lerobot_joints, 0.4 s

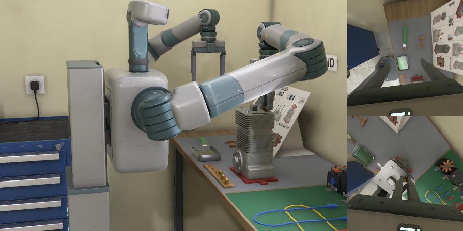R joints 110 8 -82 93 -70 99 -126, 519 65 1116, 0 0 -100, 56 -83 0, 13. L joints 131 72 -96 115 117 -114 -43, 421 433 1165, 0 0 -100, 100 -2 0, 108. Torso joints 651. Base. Camera -190 -1444 1428, 23 95 -21, 97 -24 0
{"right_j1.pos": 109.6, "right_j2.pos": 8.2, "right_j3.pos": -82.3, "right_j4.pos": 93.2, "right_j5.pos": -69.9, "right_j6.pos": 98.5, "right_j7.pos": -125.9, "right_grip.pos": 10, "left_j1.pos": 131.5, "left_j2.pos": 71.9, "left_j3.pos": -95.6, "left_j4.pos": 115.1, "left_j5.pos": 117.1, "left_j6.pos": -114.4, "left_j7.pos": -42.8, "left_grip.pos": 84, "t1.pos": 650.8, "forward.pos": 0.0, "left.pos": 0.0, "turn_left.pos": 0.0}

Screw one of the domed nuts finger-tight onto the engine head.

{"right_j1.pos": 115.6, "right_j2.pos": 8.4, "right_j3.pos": -90.0, "right_j4.pos": 93.2, "right_j5.pos": -64.8, "right_j6.pos": 92.0, "right_j7.pos": -66.0, "right_grip.pos": 0, "left_j1.pos": 131.5, "left_j2.pos": 71.9, "left_j3.pos": -95.5, "left_j4.pos": 115.0, "left_j5.pos": 117.1, "left_j6.pos": -114.5, "left_j7.pos": -42.9, "left_grip.pos": 84, "t1.pos": 650.0, "forward.pos": -0.2, "left.pos": 0.0, "turn_left.pos": 0.0}
